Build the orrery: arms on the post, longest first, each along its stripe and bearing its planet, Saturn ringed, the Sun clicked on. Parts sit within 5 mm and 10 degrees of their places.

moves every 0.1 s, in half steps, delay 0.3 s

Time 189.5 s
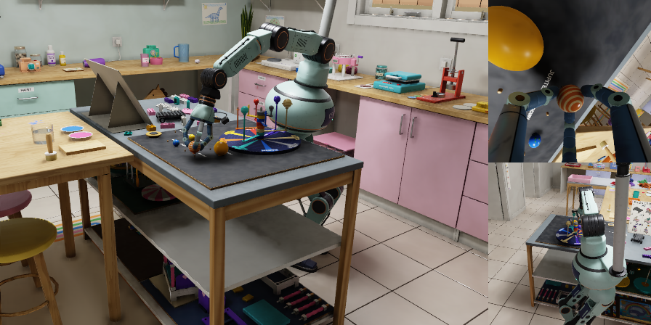C520 R457628655475591468425461447038t500473646i525514646m477513646e529539733

R547430549500494498500
R551438555502494498500
R553444559502492498500
R556450563502492500500
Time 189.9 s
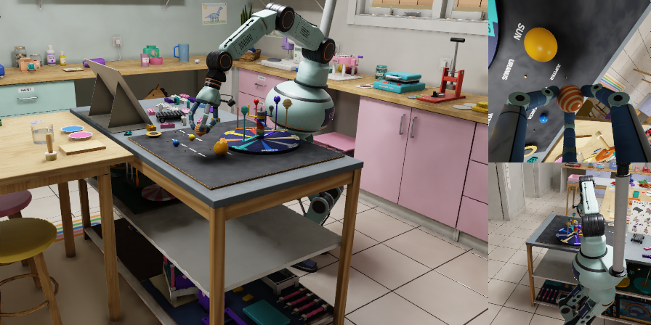C520 R465610664476591467427460445038t500473646i525514646m477513646e536514739

R558454567502492500500
R560458567502492498500
R560462567500492498500
R558468565500492498500
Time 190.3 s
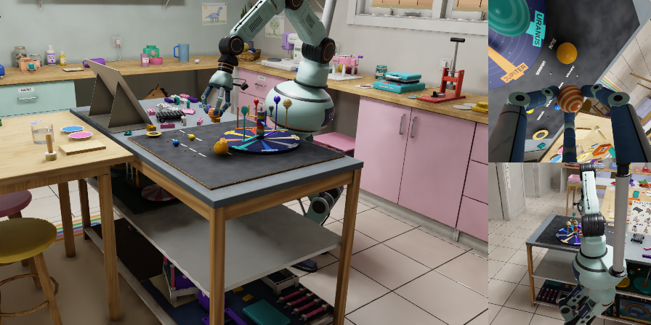C520 R475600676477591466430460441038t500473646i525514646m477513646e543499745

R557476561502492498500
R547484551502494498500
R535494539502496498500
R523502527
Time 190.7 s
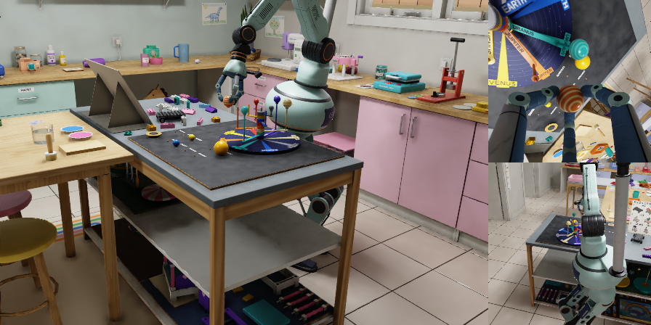C520 R488592690479591464433460437038t500473646i525514646m477513646e553484755

R512506512500498500500
R504506504
hold
hold
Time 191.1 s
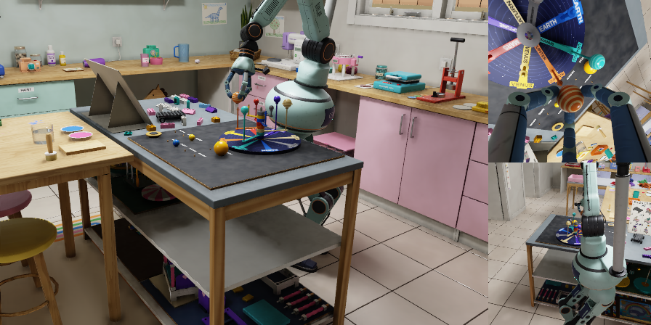C520 R495591698481591464435461435038t500473646i525514646m477513646e559478761

hold
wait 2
R500508500500500498500i490495496m509497497
R500516500502500496500
R500518500
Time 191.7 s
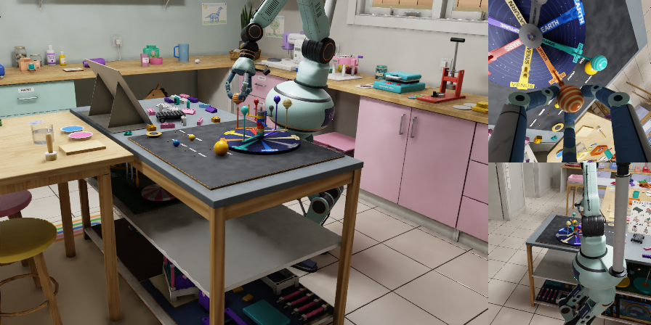C520 R495592698481591464435461435038t500473646i525514646m477513646e559478761

R500514500500500498500
R500512500
R500508500
R500504500
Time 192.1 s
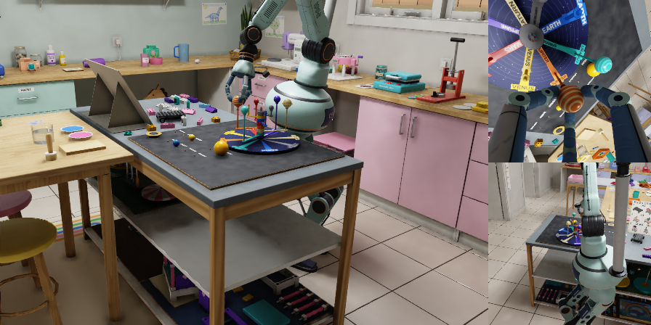C520 R495595698483592465434463434038t500473646i525514646m477513646e557480759

R500502500
hold
hold
hold
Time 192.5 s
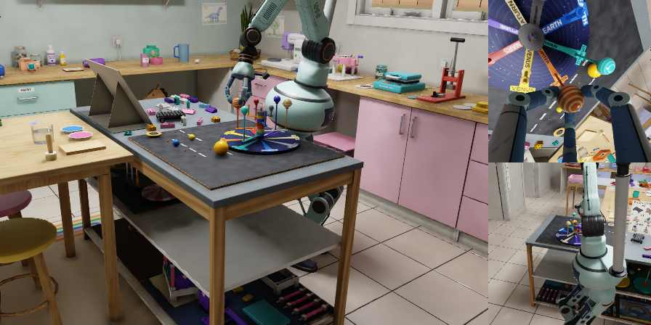C520 R495597698483592465434463434038t500473646i525514646m477513646e557480759

R500502500t500503499i495497498m504498499
R500504500t500501500i499500500m501500500
R500504500t500498500i502501500m498501500
Rt500496500i503502500m497502500
Rt500493500i505503500m494503500
hold
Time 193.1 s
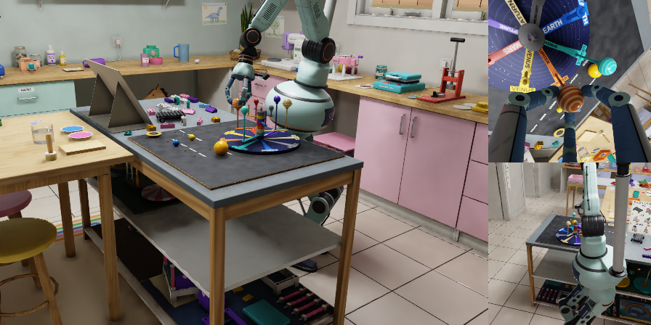C520 R495597698483592465434463435040t500473647i526515647m477514647e556481759

Ri502501500
Rt500499500
R502498502
R504484506
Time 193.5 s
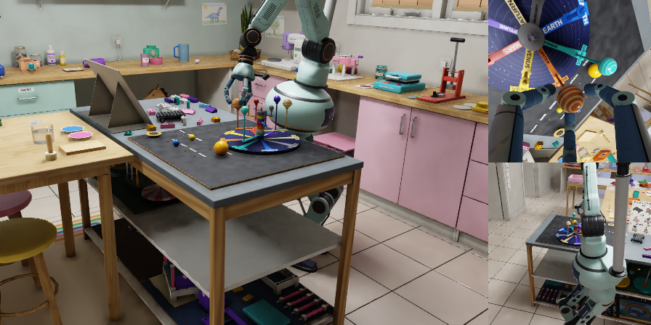C520 R495597698483592465434463435052t500466647i530517647m471517647e556481759

R504466512
R500448514
R486440512502502500500
R452468501504504502500
R420506486506506502500
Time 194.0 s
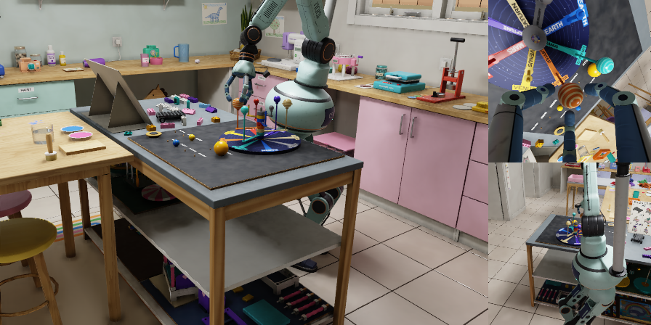C520 R496594699483592465434463435053t500466647i530517647m470517647e558479761

R405536478508506500500
R407548478506504500500
R415554478506504502500
R417560476506506504500
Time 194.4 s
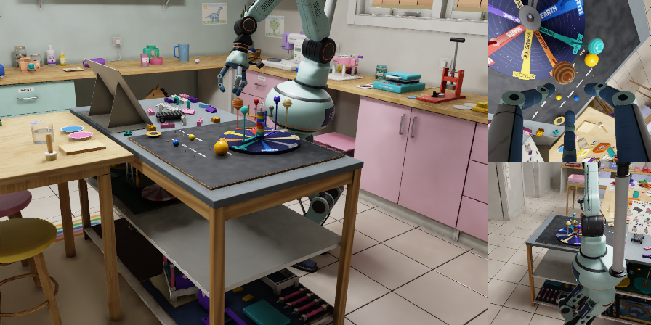C520 R484588699481593468433464435053t500466647i530517647m470517647e551483760

R419564474504506504500
R421566476504504502500
R421566476504504502500
R425568476504504504500
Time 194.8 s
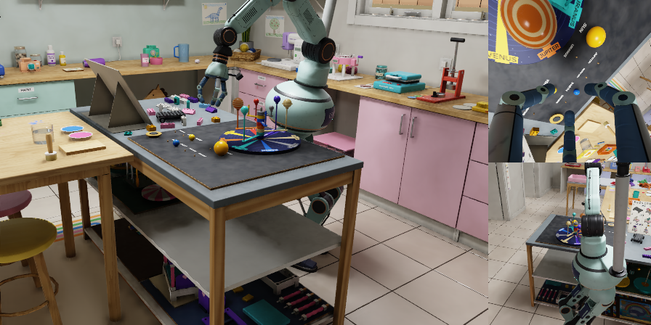C520 R467599695480594474431467436053t500466647i530517647m470517647e540494754

R433566478504504504500
R440560481502504502500
R454548485
R468536487500502502500
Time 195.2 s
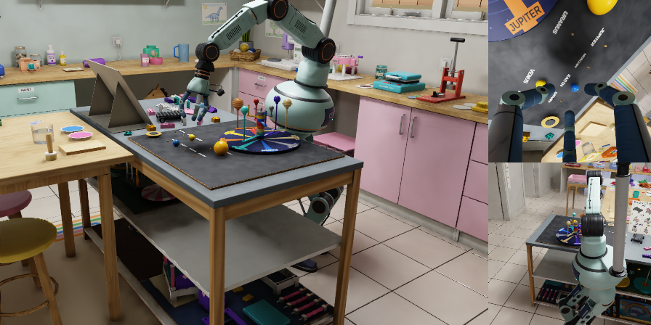C520 R450613690478595478429469437053t500466647i530517647m470517647e527513748

R482522492
R492514496
R496506498
hold
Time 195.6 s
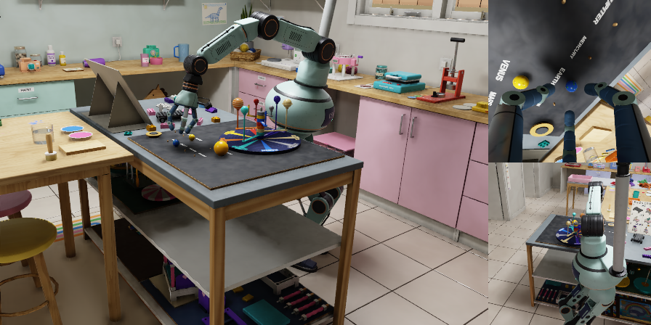C520 R440624686477595480428470438053t500466647i530517647m470517647e519530746

hold
hold
hold
R498508498t500505500i496497500m505497500
